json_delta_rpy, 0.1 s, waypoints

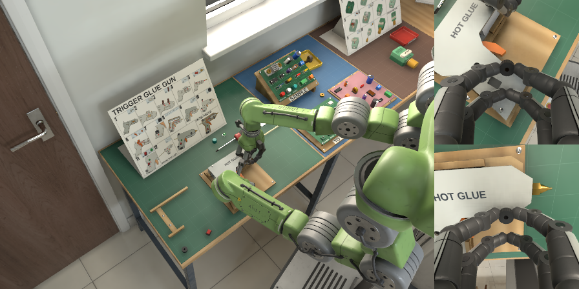R 510 -67 811, -7 3 -100, -30 -95 -1, 13, tips 18 -14 146, 18 14 146, -18 6 143, -18 -6 143. L 472 57 815, 14 -51 -85, -97 -25 -1, 13, tips 18 15 146, 18 -15 146, -18 -6 142, -18 6 142. Base. Camera 122 643 2009, 36 -46 -81, -80 -61 0

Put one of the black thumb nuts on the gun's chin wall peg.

{"right": {"position": {"x": 0.1, "y": -0.5, "z": -0.7}, "rotation": {"roll": 0.0, "pitch": 0.1, "yaw": 2.0}, "grip": 0.00, "thumb": {"thumb_x": 0.0, "thumb_y": 4.0, "thumb_z": -2.0}, "index": {"index_x": 0.0, "index_y": -6.0, "index_z": -2.0}, "middle": {"middle_x": 0.0, "middle_y": -2.0, "middle_z": -1.0}, "ring": {"ring_x": 0.0, "ring_y": 2.0, "ring_z": -1.0}}, "left": {"position": {"x": -1.0, "y": -0.2, "z": -3.2}, "rotation": {"roll": -0.1, "pitch": 0.2, "yaw": 0.0}, "grip": 0.01, "thumb": {"thumb_x": 0.0, "thumb_y": -9.7, "thumb_z": -3.8}, "index": {"index_x": 0.0, "index_y": 13.7, "index_z": -5.1}, "middle": {"middle_x": 0.0, "middle_y": 4.5, "middle_z": -1.7}, "ring": {"ring_x": 0.0, "ring_y": -4.5, "ring_z": -1.5}}, "base": {"forward": 0.0, "left": 0.1, "turn_left": 0.0}}
